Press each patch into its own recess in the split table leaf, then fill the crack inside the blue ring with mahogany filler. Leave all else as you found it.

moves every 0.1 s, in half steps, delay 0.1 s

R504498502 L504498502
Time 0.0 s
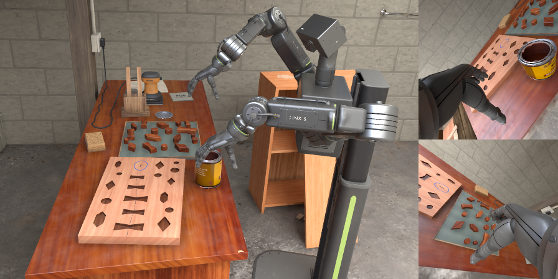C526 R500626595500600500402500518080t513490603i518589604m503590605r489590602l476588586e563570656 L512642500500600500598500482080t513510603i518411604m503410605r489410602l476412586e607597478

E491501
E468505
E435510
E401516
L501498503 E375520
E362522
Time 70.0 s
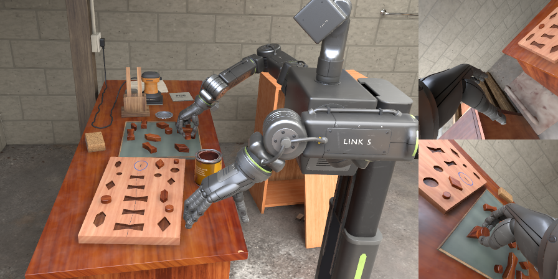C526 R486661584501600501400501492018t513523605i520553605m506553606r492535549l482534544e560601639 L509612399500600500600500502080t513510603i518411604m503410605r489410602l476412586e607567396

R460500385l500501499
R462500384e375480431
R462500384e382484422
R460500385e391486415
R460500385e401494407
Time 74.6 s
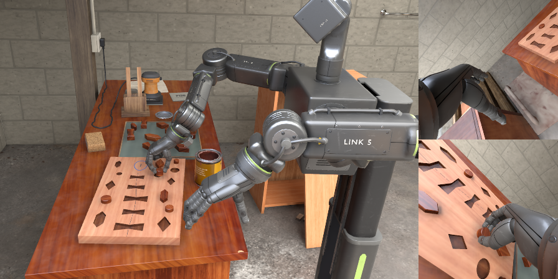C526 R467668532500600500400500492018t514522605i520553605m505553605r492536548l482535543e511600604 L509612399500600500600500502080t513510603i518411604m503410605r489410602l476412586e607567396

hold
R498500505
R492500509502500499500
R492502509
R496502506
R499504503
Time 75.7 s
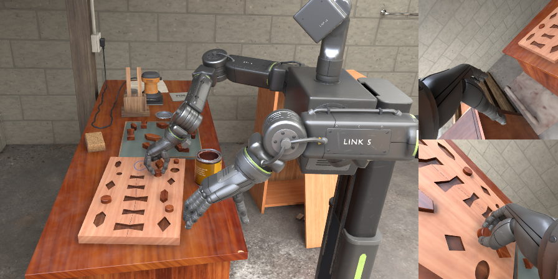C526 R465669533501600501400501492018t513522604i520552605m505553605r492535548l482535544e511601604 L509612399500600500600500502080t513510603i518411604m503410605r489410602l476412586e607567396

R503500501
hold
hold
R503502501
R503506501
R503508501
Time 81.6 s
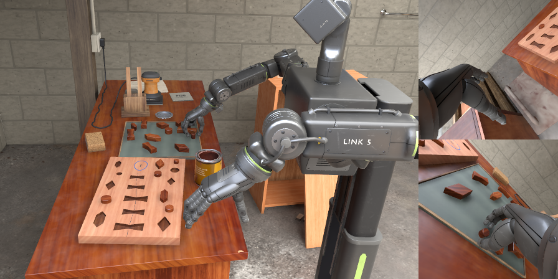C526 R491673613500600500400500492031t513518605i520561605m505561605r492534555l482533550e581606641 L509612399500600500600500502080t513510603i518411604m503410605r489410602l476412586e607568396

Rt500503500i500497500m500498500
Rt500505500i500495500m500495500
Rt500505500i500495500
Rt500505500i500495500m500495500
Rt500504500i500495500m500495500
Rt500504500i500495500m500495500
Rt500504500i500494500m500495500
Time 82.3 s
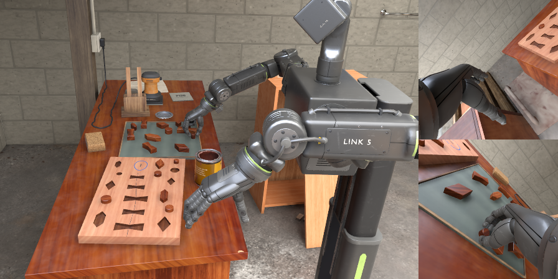C526 R491673613500600500400500492017t513524605i520554605m505554605r492534555l482533550e581606641 L509612399500600500600500502080t513510603i518411604m503410605r489410602l476412586e607568396

Ri500494500m500497500
Rt499500500i500494500m500501500
Rt500505499i499498499m500498499
Rt501510497i499498498m500495498r500500498l500500498
Rt501509498m500496499
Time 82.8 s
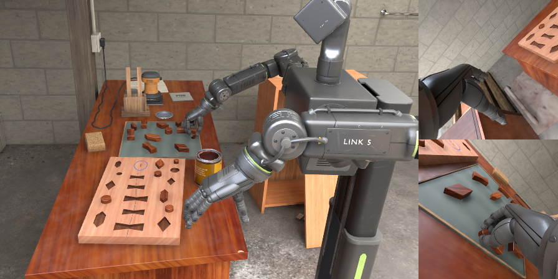C526 R491673613500600500400500492012t512525605i521548606m505552605r492534555l482533550e581606641 L509612399500600500600500502080t513510603i518411604m503410605r489410602l476412586e607568396

R503496501t501508498r500500497l500500498
R502478499i499497499l500500498
R499458496r500500498
R486436477m500496498r500500498l500500498
R470428455r500500498
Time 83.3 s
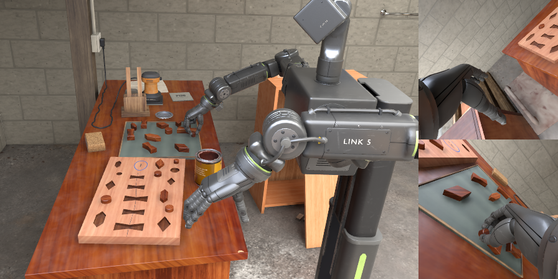C526 R491669613500600500400500492011t513527605i520550605m505552606r492534552l482533547e582606641 L509612399500600500600500502080t513510603i518411604m503410605r489410602l476412586e607568396

R451444424r500500498l500501498
R435470404t501508498i499496499r499501498
R426492390t501509497m499495498
R423500385i499495499r500501498l500501499
R424500384e360470461
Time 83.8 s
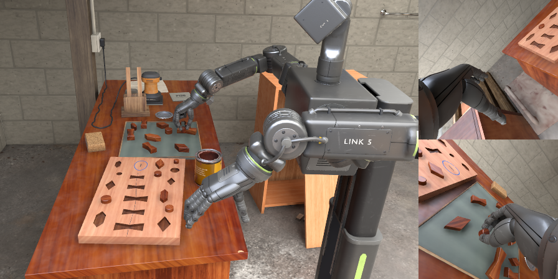C526 R480661598501600500400501492011t513527605i520550605m505552605r491535549l482534544e565602640 L509612399500600500600500502080t513510603i518411604m503410605r489410602l476412586e607567396

R424500384m500495498l500501499e362470450
R425498386e369474439
R427500385e377482430
R425498386499500503500t500509497r499501499e384490421
R425500386e392494414
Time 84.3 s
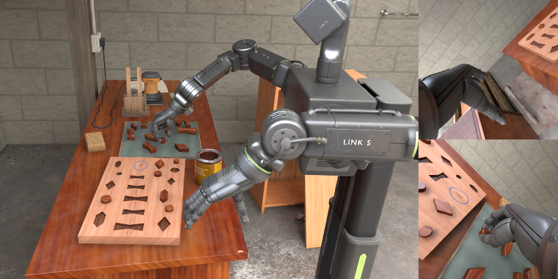C526 R463661573501600500400501492011t513527604i520549606m505552605r492535548l482535543e536596629 L509612399500600500600500502080t513510603i518411604m503410605r489410602l476412586e607568396

R425500386e400494405
R425500386
R425498386
R426500390
R438512405
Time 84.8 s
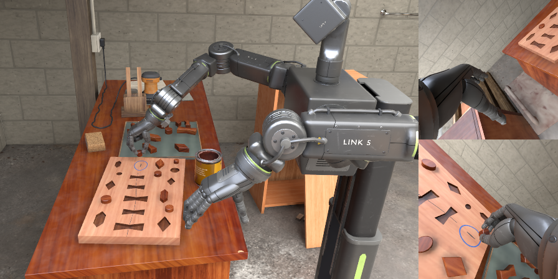C526 R447661548501600500400501492011t513527604i520549606m505552605r491536547l481535543e514595608 L509612399500600500600500502080t513510603i518411604m503410605r489410602l476412586e607568396

R449524426
R467534454e474520441
R481534475
R492524490
hold
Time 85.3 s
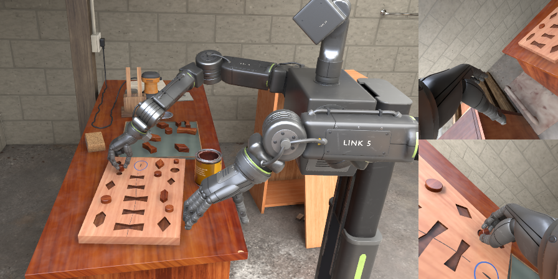C526 R436666532500600500400500492011t513527604i520549606m505552605r491536547l481535543e505599592 L509612399500600500600500502080t513510603i518411604m503410605r489410602l476412586e607568396

R501502502
hold
Rt499508498
hold
hold
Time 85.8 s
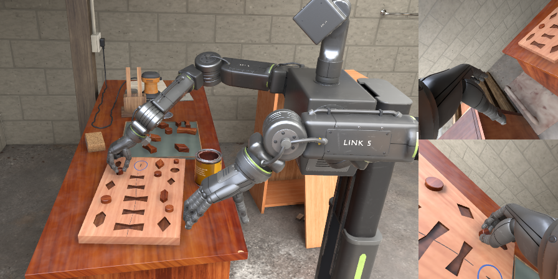C526 R436668532500600500400500492011t513527604i520549606m505552605r491536547l481535543e504600591 L509612399500600500600500502080t513510603i518411604m503410605r489410602l476412586e607568396

R502498506
hold
hold
hold
hold
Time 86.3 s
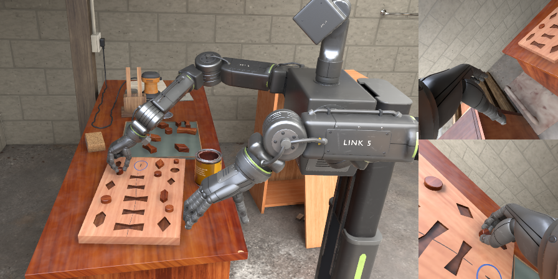C526 R436668532500600500400500492011t512527604i520549606m505552605r491536547l481535543e504600591 L509612399500600500600500502080t513510603i518411604m503410605r489410602l476412586e607568396

R498500505
R494500506
R494502506
hold
R501504502t501509497
R503506501
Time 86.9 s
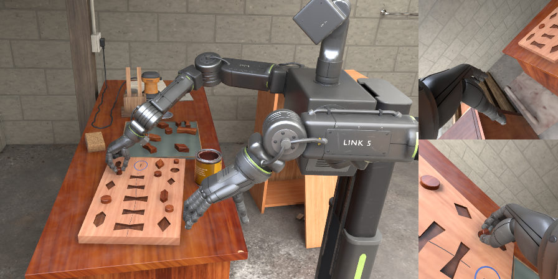C526 R434668533500600500400500492011t512527604i520549606m505552605r491536547l481535543e504601591 L509612399500600500600500502080t513510603i518411604m503410605r489410602l476412586e607568396

R503508501
R503506503
R503504503
hold
hold
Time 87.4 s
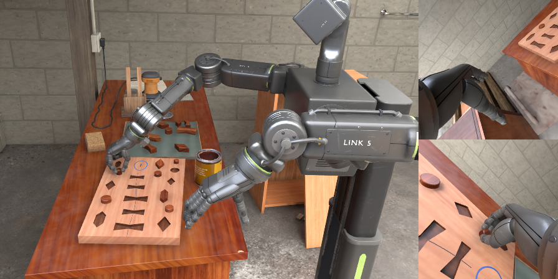C526 R434669533500600500400500492010t512527604i520549606m505552605r491536547l481535543e504601591 L509612399500600500600500502080t513510603i518411604m503410605r489410602l476412586e607568396

R503500501
R500498500
hold
R500498500
hold
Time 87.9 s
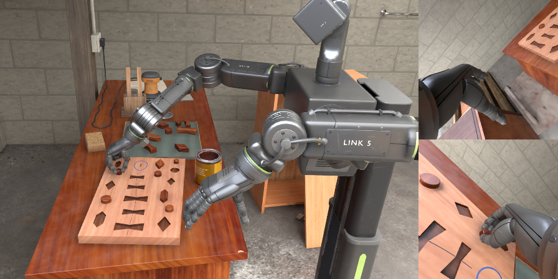C526 R434669533500600500400500492011t512527604i520549606m505552605r491536547l481535543e504602590 L509612399500600500600500502080t513510603i518411604m503410605r489410602l476412586e607568396

R503500503
R503500503t501508498i499495498
hold
hold
R503502501
